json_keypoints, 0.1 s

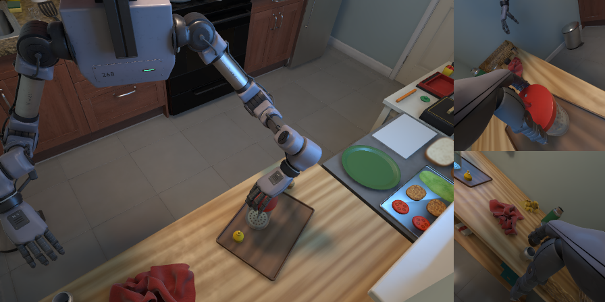R 441 -299 198, 0 0 -100, 86 50 0, 96, tips 15 -12 123, 26 105 124, 5 106 125, -16 106 122, -40 102 103. L 441 358 158, 1 0 -100, -15 99 0, 95, tips 16 7 125, 26 -104 125, 5 -102 125, -15 -97 121, -38 -95 106. Base. Camera 927 12 998, -63 25 -74, 30 95 7
{"right": {"points": [440.8, -298.9, 318.4, 390.8, -328.3, 198.4, 491.1, -270.0, 198.4], "thumb": [15.0, -12.1, 123.0], "index": [25.9, 105.5, 124.4], "middle": [5.0, 106.4, 125.3], "ring": [-16.1, 106.2, 121.7], "little": [-39.7, 102.0, 103.2]}, "left": {"points": [439.3, 357.7, 277.6, 432.3, 415.2, 157.7, 449.3, 301.1, 157.5], "thumb": [16.4, 6.9, 124.6], "index": [25.8, -104.4, 124.8], "middle": [5.0, -102.3, 125.2], "ring": [-15.3, -97.0, 121.5], "little": [-38.2, -95.2, 106.2]}, "base": [0.0, 0.0, 0.000]}

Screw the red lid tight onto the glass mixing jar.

{"right": {"points": [439.8, -299.4, 318.2, 389.6, -328.7, 198.2, 489.9, -270.4, 198.1], "thumb": [15.0, -12.0, 123.1], "index": [25.9, 105.4, 124.4], "middle": [5.0, 106.3, 125.3], "ring": [-16.1, 106.1, 121.8]}, "left": {"points": [439.9, 357.4, 275.6, 446.6, 407.4, 155.7, 431.7, 307.9, 155.6], "thumb": [14.6, -15.9, 127.1], "index": [24.8, -89.4, 128.8], "middle": [5.0, -93.3, 126.2], "ring": [-15.4, -96.8, 121.5], "little": [-38.4, -95.2, 106.2]}, "base": [-0.1, 0.0, 0.000]}
